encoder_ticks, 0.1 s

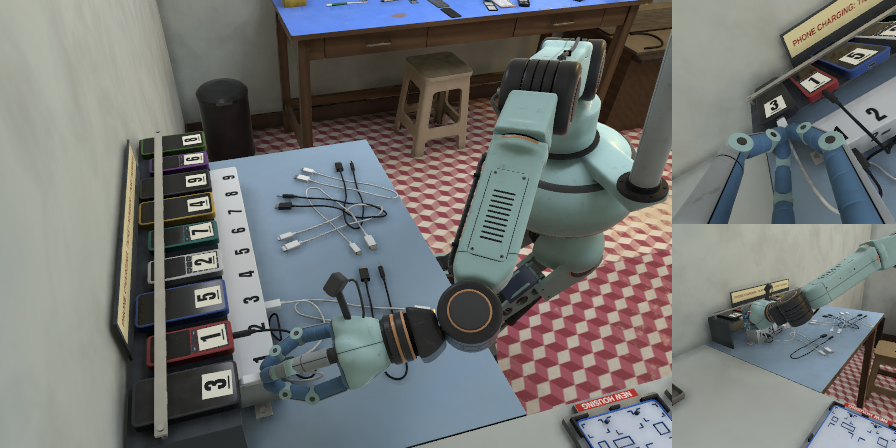R joints -48 62 51 84 -55 80, 653 478 118, 94 -13 -31, -33 -50 -80, 0, tips 0 -3 145, 8 5 146, -9 4 146. Torso joints 203. Base. Camera 659 833 672, -18 -73 -66, -97 24 0
1497,2748,2624,3003,1417,2962,0,0,-3,145,8,5,146,-9,4,146,203,0,0,2048

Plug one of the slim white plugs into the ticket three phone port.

1501,2755,2608,3008,1421,2951,0,0,0,143,-3,-1,139,3,-2,138,203,0,0,2048
